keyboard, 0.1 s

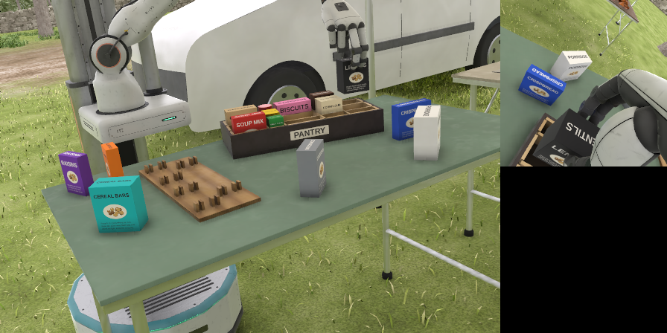R 281 279 1582, 0 100 0, 21 0 -98, 51, tips 22 31 176, 33 103 178, 9 103 178, -14 61 79, -31 60 72. Base. Camera 491, -4 34 94, 99 12 0

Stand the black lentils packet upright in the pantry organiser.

> f3 x15
